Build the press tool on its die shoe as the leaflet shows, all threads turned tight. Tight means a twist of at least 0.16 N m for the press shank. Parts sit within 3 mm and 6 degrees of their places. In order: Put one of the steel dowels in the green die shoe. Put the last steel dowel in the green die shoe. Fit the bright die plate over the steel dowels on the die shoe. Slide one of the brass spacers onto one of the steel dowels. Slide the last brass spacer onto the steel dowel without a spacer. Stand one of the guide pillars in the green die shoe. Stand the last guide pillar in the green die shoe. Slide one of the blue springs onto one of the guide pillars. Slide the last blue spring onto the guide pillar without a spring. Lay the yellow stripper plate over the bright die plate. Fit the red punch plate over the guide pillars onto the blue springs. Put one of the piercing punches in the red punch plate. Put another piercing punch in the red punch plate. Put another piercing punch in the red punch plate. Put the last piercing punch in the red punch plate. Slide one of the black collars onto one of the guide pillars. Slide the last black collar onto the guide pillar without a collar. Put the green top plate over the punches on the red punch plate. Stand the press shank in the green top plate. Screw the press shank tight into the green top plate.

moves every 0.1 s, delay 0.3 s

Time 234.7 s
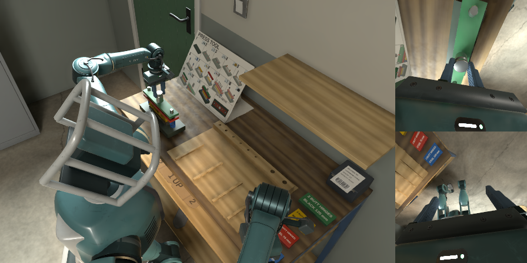C545 R534683330500600500514500401110e501640264 L457726534501600500414501450030e401661484

L500501500500558500500
L500501500500557500500
L500501500500557500500
L500501500500557500500e499506501
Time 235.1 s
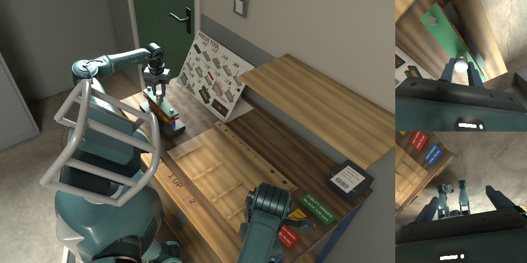C545 R534683330500600500514500401110e501640264 L457726534501600500405501530030e400665485

L500501500500558500500
L500501500500557500500
L500501500500557500500e499506501
L500501500500557500500
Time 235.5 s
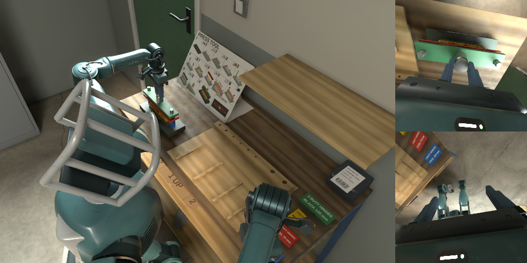C545 R534683330500600500514500401110e501640264 L457726534501600500457500591030e399667485

L500501500500557500500
L500501500500557500500e499506501
L500501500500557500500
L500501500500558500500
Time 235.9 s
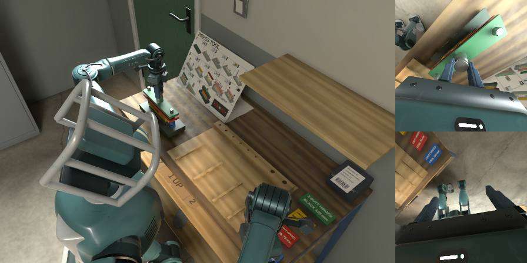C545 R534683330500600500514500401110e501641264 L457726533501600500538499592030e399670485

L500501500500556500500e500505501
L500501500500551500500
L500501500500545500500
L500501500500536500500
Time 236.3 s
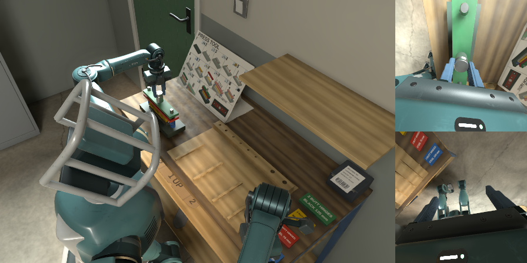C545 R534683330500600500514500401110e501640264 L457726533501600500594499534030e399671486

L500501500500527500500
L500501500500515500500
hold
hold
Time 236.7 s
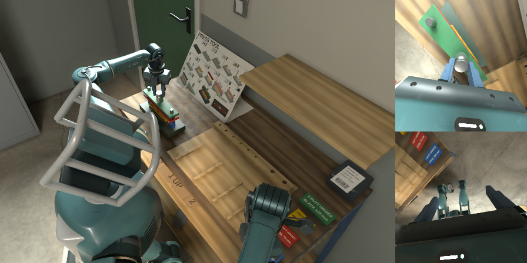C545 R534683330500600500514500401110e501641264 L457726533501600500595499470030e399672486

L500501500500487500510e500504501
L500501500500472500500
L501500500500457500500
L501499500500448500500
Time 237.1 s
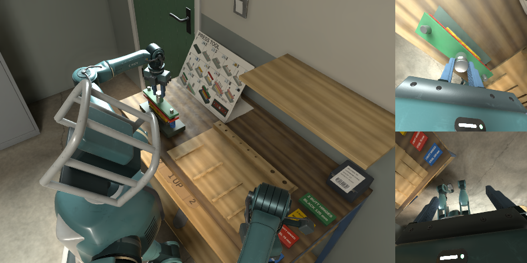C545 R534683330500600500514500401110e501641264 L457726533501600500591499458030e398673486

L500500500500444500500
L499500501500443500500e500497499
L500500501500443500500
L500500500500442500500
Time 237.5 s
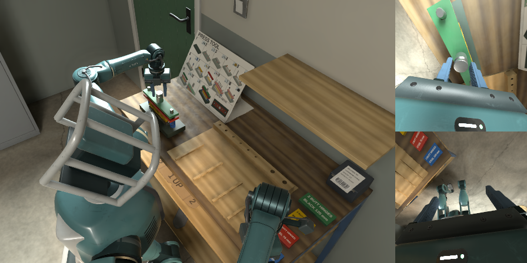C545 R534683330500600500514500401110e501640264 L458726533501600500599499512040e399672486

L500500500501443500500e499497499
L500500500501443500500
L500500500500443500500
L500500500500443500500
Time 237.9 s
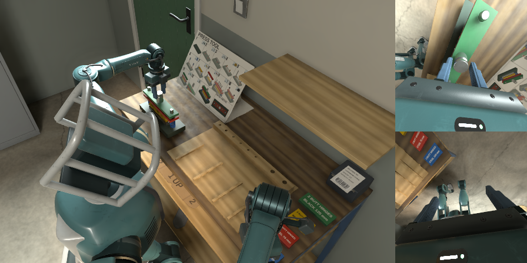C545 R534683331500600500514500401110e501641264 L457726534501600500558500582040e399670486

L500499500500443500500e500497499
L500500500500443500500
L500500500500442500500
L499500500500443500500
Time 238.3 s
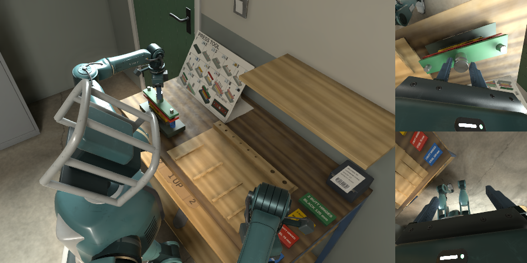C545 R534683331500600500514500401110e501640264 L457726534501600500479500598040e399668485

L500500500501443500500
L500500500500443500500e501495499
L500500500500443500500
L500500500500443500500
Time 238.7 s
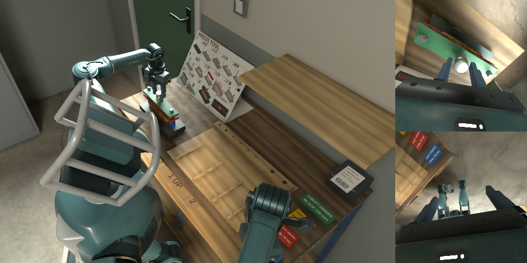C545 R534683330500600500514500401110e501641264 L457726533501600500414501551040e400666485

L500500500500443500500e501493498
L500500500500443500500
L500500500500446500500
L500500500500451500500e502494499
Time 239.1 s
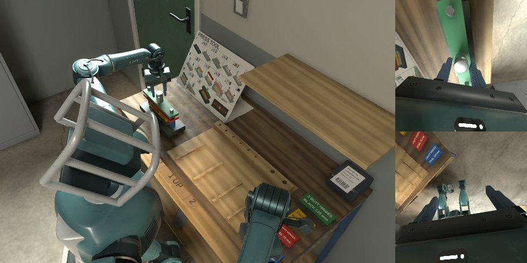C545 R534683331500600500514500401110e501640264 L457726534501600500404501471040e401663484

L500500500500459500500
L500500500500471500479
L500500500500496500500
L500500500500521500500
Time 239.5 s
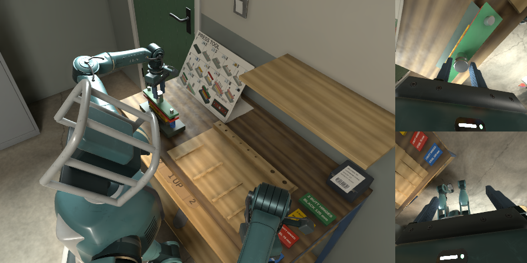C545 R534683330500600500514500401110e501640264 L457726533501600500453501412040e402660484

L500500500500541500500
L500500500500552500500e497510502
L500500500500556500500
L500500500500557500500
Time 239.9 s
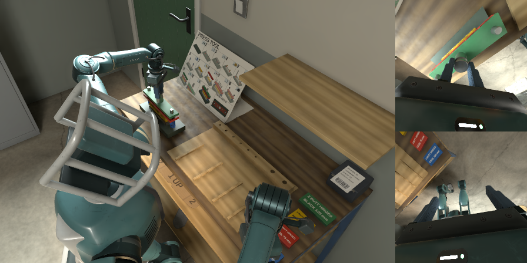C545 R534683330500600500514500401110e501640264 L457726533501600500462501408031e402659484

L500500500500557500500e497508501
L500500500500557500500
L500500500500557500500
L500500500500558500500e498507501
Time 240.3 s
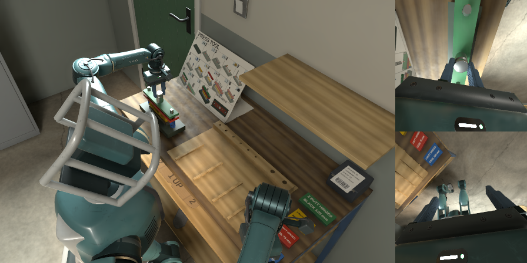C545 R534683330500600500514500401110e501641264 L457726534501600500408501461031e401662484

L500500500500557500500
L500500500500557500500
L500500500500557500500e498507501
L500500500500558500500
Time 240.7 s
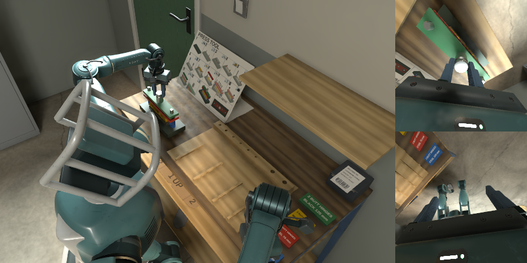C545 R534683330500600500514500401110e501641264 L457726534501600500409501542031e400665485

L500500500500557500500
L500500500500557500500e499506501
L500500500500557500500
L500500500500557500500
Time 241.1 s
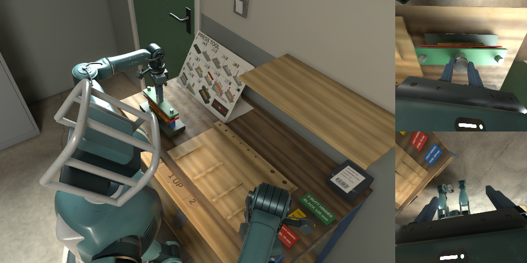C545 R534683331500600500514500401110e501640264 L457726534501600500470500595031e399668485

L500500500500558500500e500505501
L500500500500556500500
L500500500500543500500
L500500500500531500500
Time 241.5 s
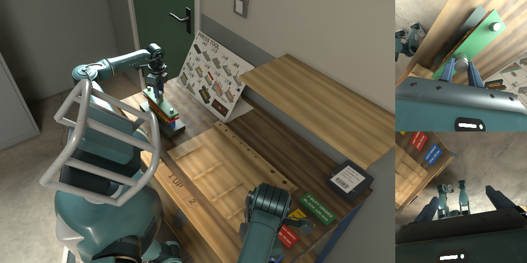C545 R534683330500600500514500401110e501640264 L457726534501600500549499587031e399670485

L500500500500525500500
L500500500500524500500e500505501
L500500500500523500500
L500500500500523500500
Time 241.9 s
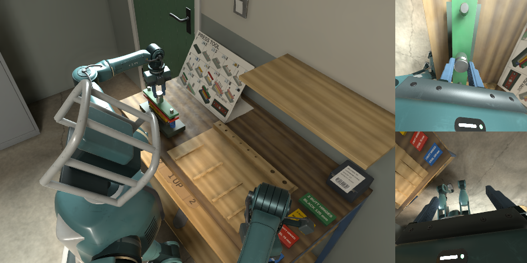C545 R534683330500600500514500401110e501641264 L457726534501600500592499540031e399671486

L500500500500523500500
L500500500500522500500
L500500500500515500500
hold
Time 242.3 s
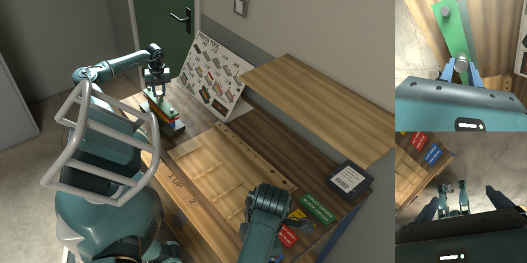C545 R534683331500600500514500401110e501641264 L457726534501600500600499507031e399672486

hold
hold
L500500500500501500518
hold
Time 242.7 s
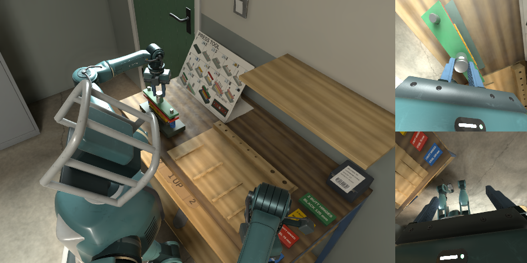C545 R534683330500600500514500401110e501641264 L457726534501600500599499486031e399673486

hold
hold
hold
hold
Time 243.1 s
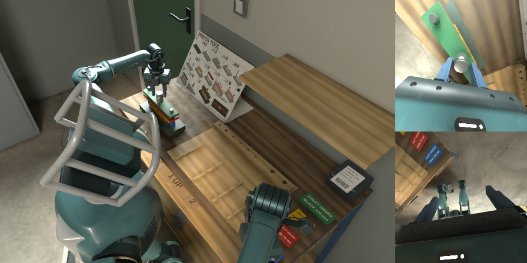C545 R534683330500600500514500401110e501641264 L457726534501600500599499485045e399673486

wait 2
L500498500
L500495500
L499490499
L498483499500499500500
L494478496500497500500
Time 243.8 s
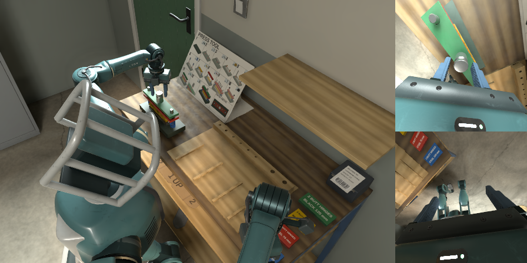C545 R534683331500600500514500401110e501641264 L457726533501600500599499485049e399673486

L488477492500494500500e490497493
L480479485500491500500e482497487
L472484480500487500500
L467487476499485501500
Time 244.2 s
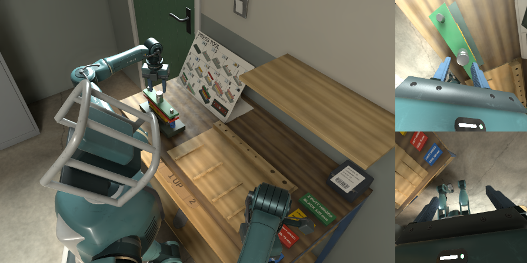C545 R534683331500600500514500401110e501641264 L455718532501600500599499488049e398671485

L464490474499484501500
L466491476499485500500
L470493479500486500500
L478495484500489500500
